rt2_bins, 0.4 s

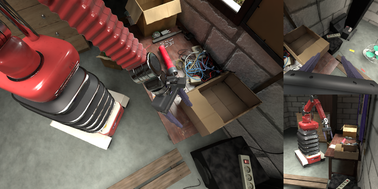R 759 46 245, 61 -9 -79, -16 -99 -2, 90. Camera 696 -145 791, -22 36 -91, 93 36 -9

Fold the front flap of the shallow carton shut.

0 128 128 128 128 127 128 0
